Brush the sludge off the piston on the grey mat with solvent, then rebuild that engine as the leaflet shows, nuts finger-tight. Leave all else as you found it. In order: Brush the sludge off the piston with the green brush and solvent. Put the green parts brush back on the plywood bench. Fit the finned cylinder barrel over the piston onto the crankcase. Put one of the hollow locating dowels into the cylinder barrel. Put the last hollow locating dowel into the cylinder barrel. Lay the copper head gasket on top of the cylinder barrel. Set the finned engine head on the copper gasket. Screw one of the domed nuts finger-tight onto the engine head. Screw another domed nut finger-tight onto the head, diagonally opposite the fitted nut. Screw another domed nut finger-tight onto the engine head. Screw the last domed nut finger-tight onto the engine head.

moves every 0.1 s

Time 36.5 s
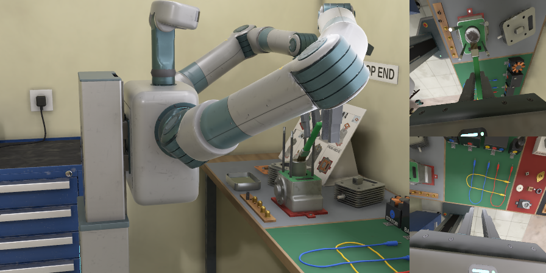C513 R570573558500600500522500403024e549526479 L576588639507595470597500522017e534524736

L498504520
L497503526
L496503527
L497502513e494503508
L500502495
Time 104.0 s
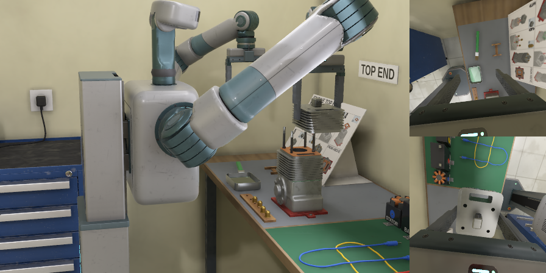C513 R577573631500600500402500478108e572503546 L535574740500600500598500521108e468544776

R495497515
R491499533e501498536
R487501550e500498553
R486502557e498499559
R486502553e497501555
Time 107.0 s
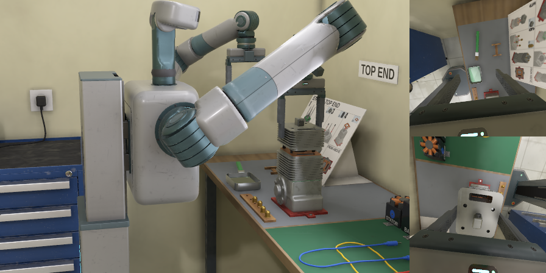C513 R571593660500600500403500477108e575509576 L535574740500600500598500521108e468544776

R499502499e500501504
hold
hold
hold
hold
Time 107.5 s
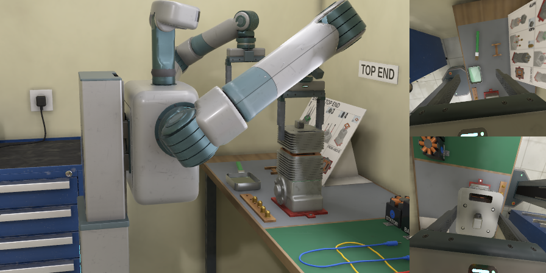C513 R571594661500600500403500478108e575509577 L535574740500600500598500521108e468544776

R498496498
hold
R499497499
hold
R499497499
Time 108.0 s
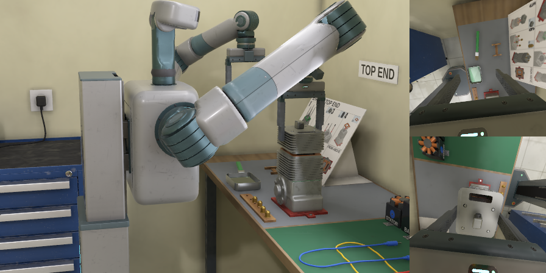C513 R571595661500600500403500478108e575509577 L535574740500600500598500521108e468544776

R498496499500501499500
R497496498
R497495497500500500500
R498495497
R500495497500500500500
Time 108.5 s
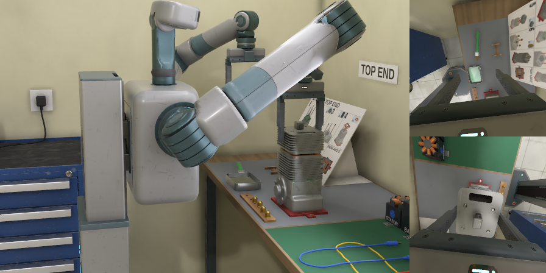C513 R570595660500600500402500478108e575509577 L535574740500600500598500521108e468544776

R500495498500500500500
R500495499
R499495500
R498496501
R497496500
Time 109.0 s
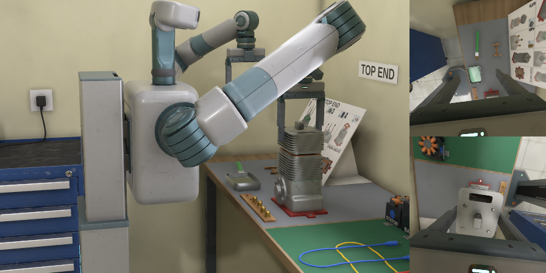C513 R571595661500600500402500478108e575509577 L535574740500600500598500521108e468544776

R497496498
hold
R499496498
R499498498
R499500498
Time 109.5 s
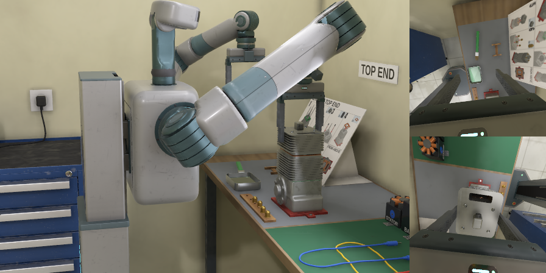C513 R570596661500600500402500478108e575509577 L535574740500600500598500521108e468544776

R499500498
hold
hold
R499501499500500500520
hold
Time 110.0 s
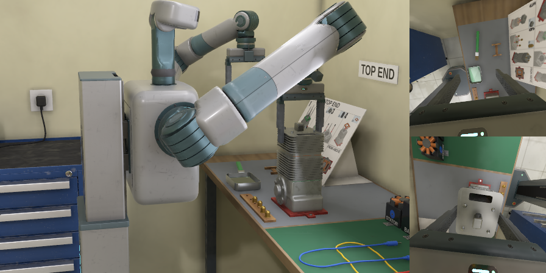C513 R570596660500600500402500478125e575510577 L535574740500600500598500521108e468544776

hold
hold
R499492498
R499477498
R496459499500495500500
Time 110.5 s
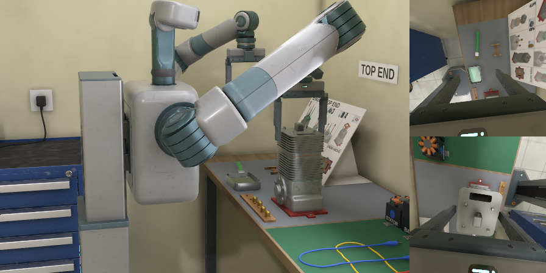C513 R570593661500600500402500478128e575509577 L535574740500600500598500521108e468544776

R490446499500485500500
R476450501500470500500e490487500
R459466502500455500500e494494506
R456484502500455500500e498500510
R468495501500469500500
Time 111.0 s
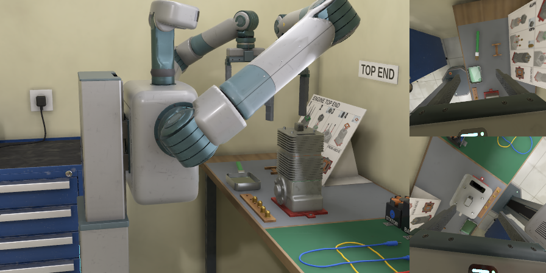C513 R560578661500600500420500440128e572505577 L535574740500600500598500521108e468544776

R486499500500485500500
R496500499
hold
hold
R483509501500492500460
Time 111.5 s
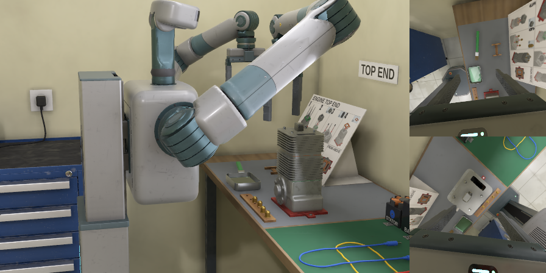C513 R557578662500600500429500430128e572506578 L535574740500600500598500521108e468544776

R467520502500483500460
R458539503500474500460
R460553503500469500460
R467565502500466500460e515535526
R475571501500465500472e516541527
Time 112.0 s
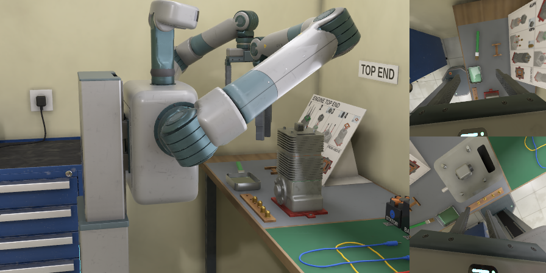C513 R542597663501600500461500408032e575513585 L535574740500600500598500521108e468544776

R482573500500465500500e517545525
R486574500501466501500e518550524
R490573499501467501500e517552522
R493569499501469500500e515550519
R496559499500473500500e511543516
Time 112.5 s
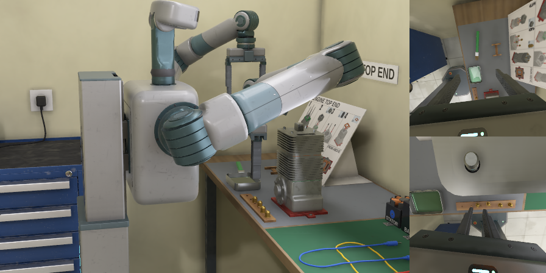C513 R538628664500600500507500400028e582532595 L535574740500600500598500521108e468544776

R497546499500479500500
R499528499500487500500
R499513499
hold
hold
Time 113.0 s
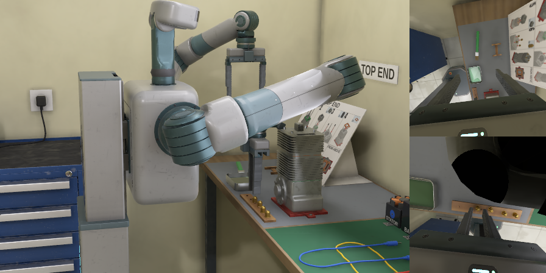C513 R537637664500600500522500403028e584541598 L535574740500600500598500521108e468544776

hold
R500507499
R501515500
R501520500
R500517500
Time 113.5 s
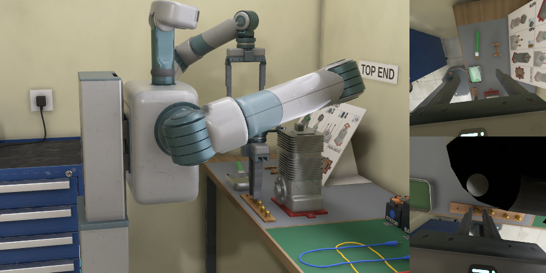C513 R538642664500600500522500402028e584544599 L535574740500600500598500521108e468544776

R500511499
hold
hold
hold
hold
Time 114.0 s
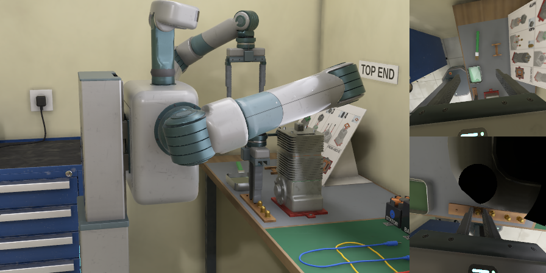C513 R538644664500600500522500402028e584546600 L535574740500600500598500521108e468544776

R499499499501500500472
hold
hold
hold
R499490499500499500500
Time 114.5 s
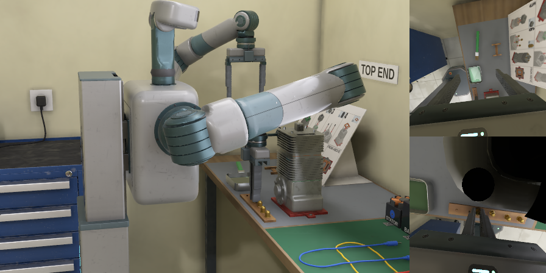C513 R538644664500600500522500402013e584546599 L535574740500600500598500521108e468544776

R500475499500496500500
R500454499500490499500
R501434498500483499500e494464486
R502421498500477500500e493459481
R505414497499475500500
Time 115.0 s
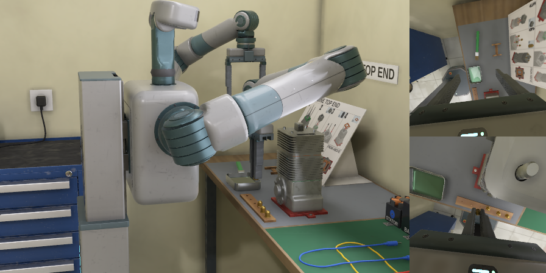C513 R539622664500600501541501409013e583535595 L535574740500600500598500521108e468544776

R508412497499473500500
R512412496499473500500
R519414495500473500500
R527417493500473500500e496478478
R541428491500473500500e500486477
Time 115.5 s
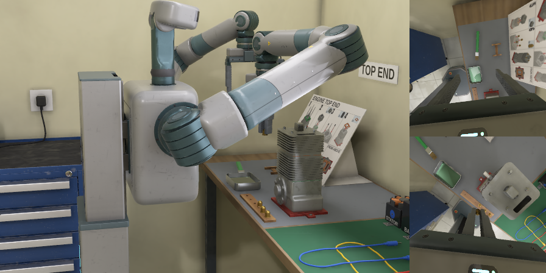C513 R546587663500600501572500431013e581522585 L535574740500600500598500521108e468544776

R557445488500473500500e505498477
R570467486499473500500e512512478
R579489485500474499500e516523479
R572506486500476499500e517528483
R556520489500480499500e516530488
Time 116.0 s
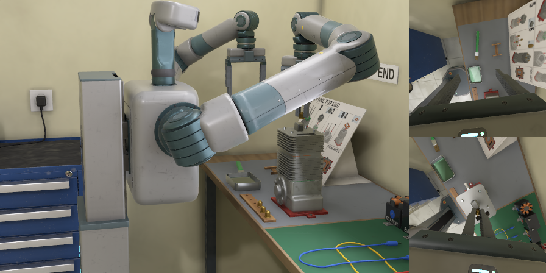C513 R571577658499600500591501458013e585526575 L535574740500600500598500521108e468544776

R535522492500486499500e511522494
R518516496e507515498
R507507498500497499500
R501502498500499499500
R500500498
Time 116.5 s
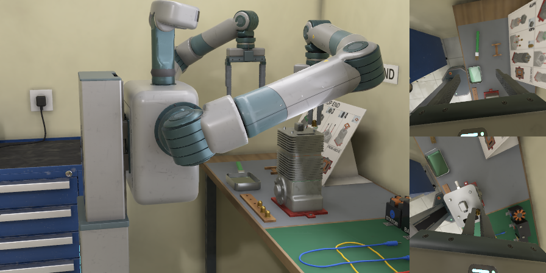C513 R580582657500600500596500470013e588532573 L535574740500600500598500521108e468544776

hold
hold
R499499499
R499500499
R499503500
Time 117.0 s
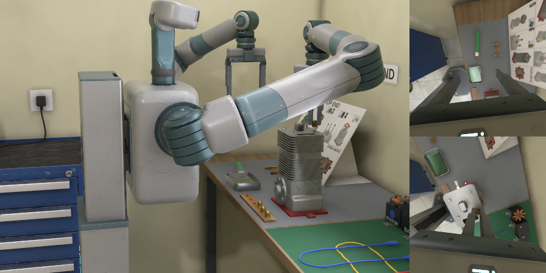C513 R581583657500600500595500470013e588532573 L535574740500600500598500521108e468544776

R499505499
R499506499
R499506499
R499505499
R499504499500513500500
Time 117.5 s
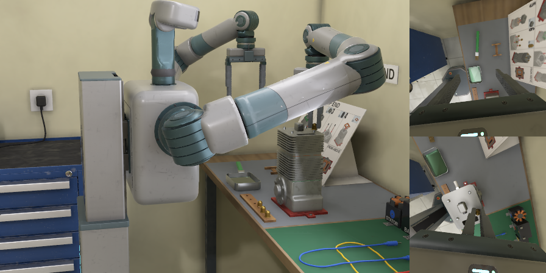C513 R581585657500600500595500470013e588533573 L535574740500600500598500521108e468544776

R499503498500536500500
R500503498500558500500e495487498
R500501498501571500500
R500501498501575500500
R499501498501577500500e491479497
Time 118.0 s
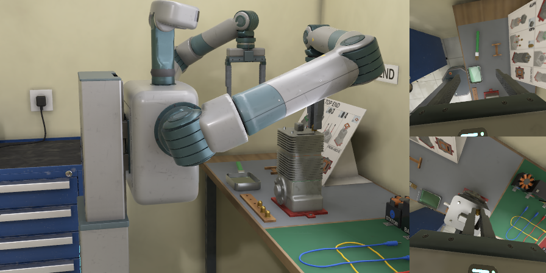C513 R581586657500600500542500409013e587528572 L535574740500600500598500521108e468544776

R499501498500577500500
R499501498500577501500e488475499
R499500498500577501500
R498500498500577500500
R498500498500577500500
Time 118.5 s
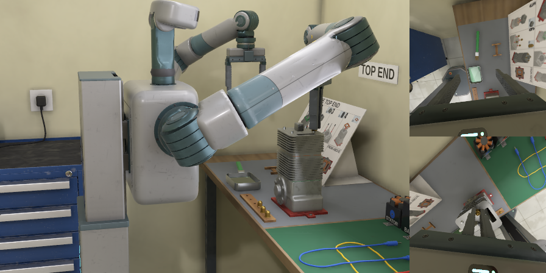C513 R581586656500600500438500421013e582518571 L535574740500600500598500521108e468544776

R498500499500577500500e483474502
R498500499500577500500
R498501499500576500500
R498501499500576500500e479473506
R498501500500576500500
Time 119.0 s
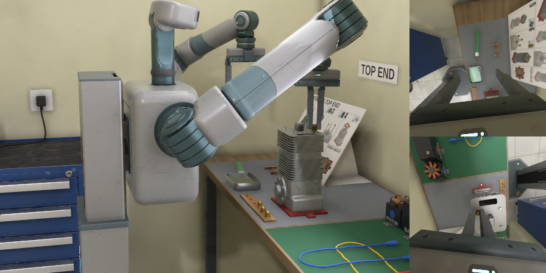C513 R580586656500600500402500518013e574507571 L535574740500600500598500521108e468544776

R498501500500577500500
R498501500500577500500e473473512
R498501500500577500500
R498501500500577500500
R498501500500577500500
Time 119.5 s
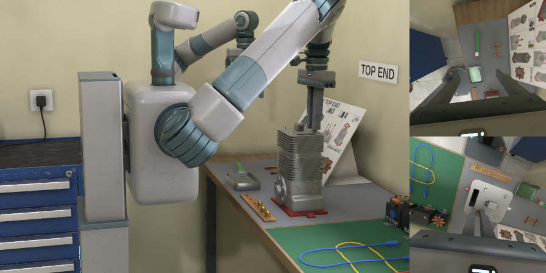C513 R580586656500600500461500592013e563495575 L535574740500600500598500521108e468545776

R498501501500576500500e466475522
R499501501500576500500
R499501501500576500500
R499501500500564500500
R499500500500541500500
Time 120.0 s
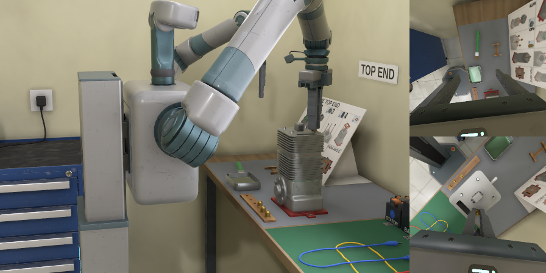C513 R580586657500600500567499574013e549486583 L535574740500600500598500521108e468544776

hold
hold
hold
hold
R499500499500475500510e524513489
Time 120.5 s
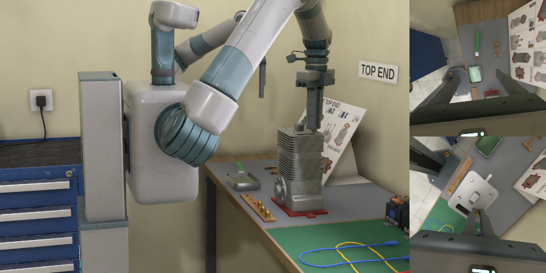C513 R580586657500600500574500568015e546485585 L535574740500600500598500521108e468544776

R499499498500450500509
R500499498500431500500
R501498497500425500500
R500498498500423500500
R499499499500423500500
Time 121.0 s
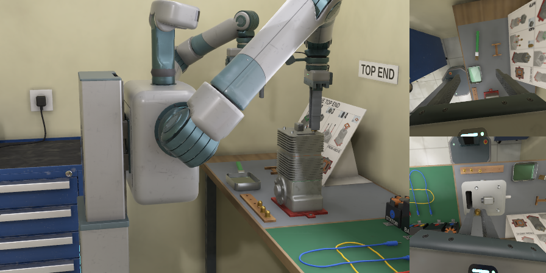C513 R580586657500600500486500599022e561494577 L535574740500600500598500521108e468544776

R499499499501423500500e531530489
R500499499501423500500
R500499498501423500500
R499499498500423499500
R499500499500423499500e523529497
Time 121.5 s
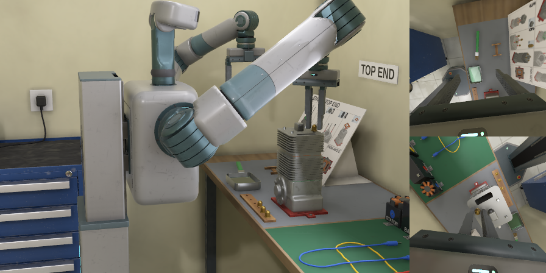C513 R580586657500600500405500533022e573506572 L535574740500600500598500521108e468544776

R499500499500423499500
R499500499500423500500
R499499498500423500500e518528501
R500499498500423500500
R500499498500424500500e513523502
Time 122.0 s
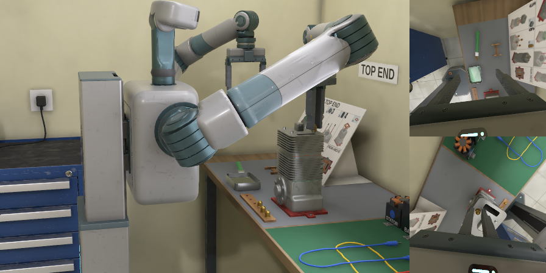C513 R580586657500600500421500439022e581517571 L535574740500600500598500521108e468544776

R499500499500427500500e510519503
R499499499500431500500
R499500499500432499500
R499499499500429499500
R499500498500426499500e510523505
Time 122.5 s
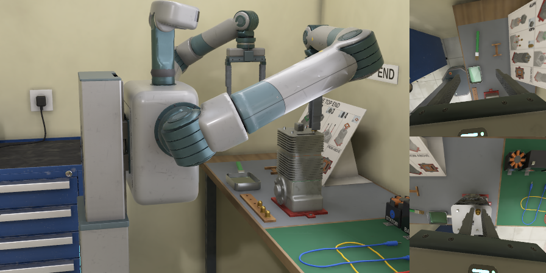C513 R580586657500600501520500402022e585525571 L535574740500600500598500521108e468544776

R499499498499424500500
R499499498499423499500
R499499499500423500500e508522507
R499500499500438500500
R499499499500462500500
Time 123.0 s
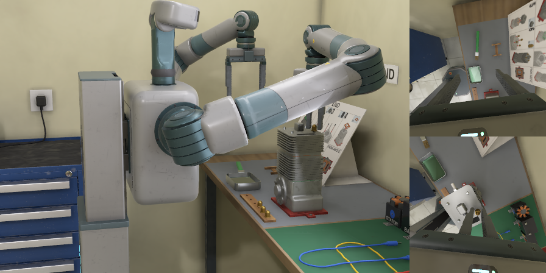C513 R580586657500600500594500466022e589534573 L535574740500600500598500521108e468544776

R499500498
hold
hold
hold
R499499499500523500478
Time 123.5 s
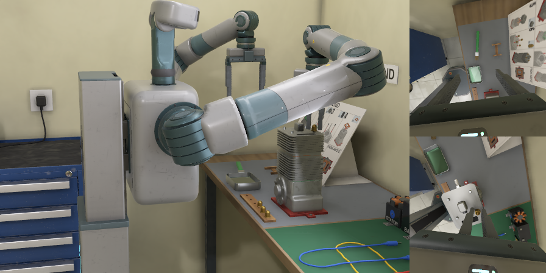C513 R580586657500600500596500473021e589535573 L535574740500600500598500521108e468544776

R499499499500547500500
R499499499500566500500e493481497
R499499499500573500500
R499499499500574500500
R499499499500575500500
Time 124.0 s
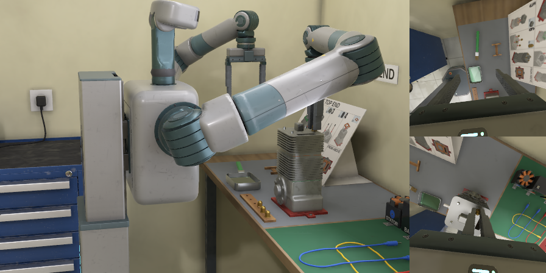C513 R580586657500600500537500407013e587528572 L535574740500600500598500521108e468544776

R499499499501575500500e490478498
R499499499501575500500
R499499499501575500500
R499499499500575500500e486476501
R499499499500575500500
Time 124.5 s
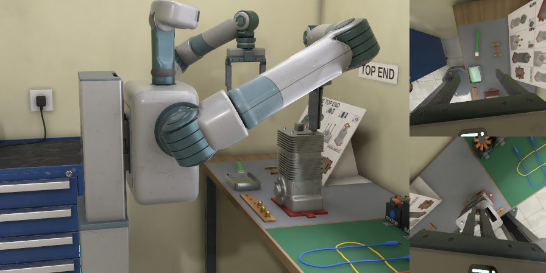C513 R580586656500600500436500423013e582519571 L535574740500600500598500521108e468544776

R499499500500575500500
R499499500500574500500e483475503
R499499500501574500500
R499499500500574500500
R499499500500575500500e478473507
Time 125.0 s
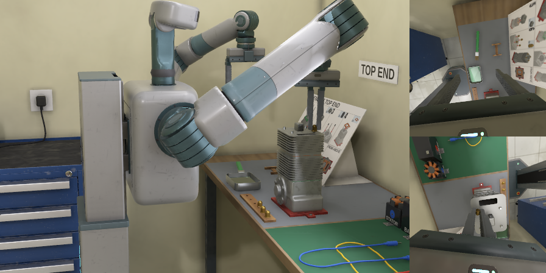C513 R580586656500600500402500518013e575508572 L535574740500600500598500521108e468544776

R499499500500575500500
R499499500500575499500
R499499500500575499500
R499499500500575500500e471473514
R499499500500575500500
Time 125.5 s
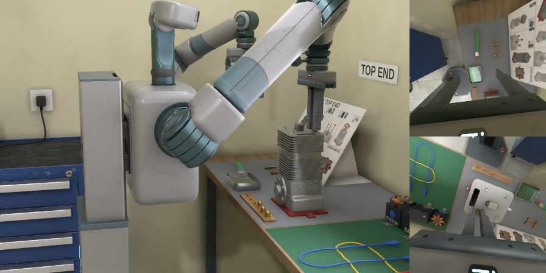C513 R580586656499600500468500595013e565497575 L535574740500600500598500521108e468544776

R499499500500574500500
R499499500500574500500
R499499500500574500500
R499499499500575500500
R499499499499571500500e463483527
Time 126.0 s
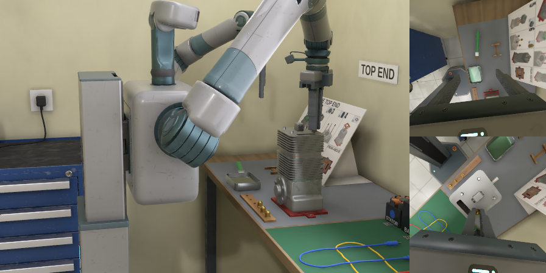C513 R580586656500600501567500574013e551487582 L535574740500600500598500521108e468544776

R499499499499551500500
R499499499499528500500
hold
hold
hold
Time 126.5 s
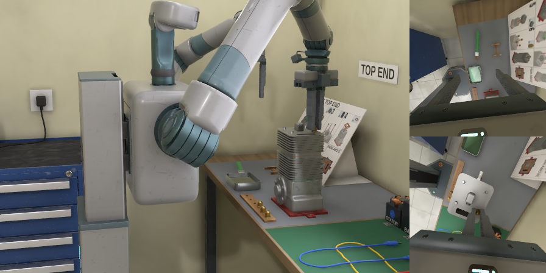C513 R581586656500600500589500546013e544484587 L535574740500600500598500521108e468544776

hold
R498499499500475500510e532515481
R498499499500451500509e549525471
R500499499501431500500
R502499498501425500500
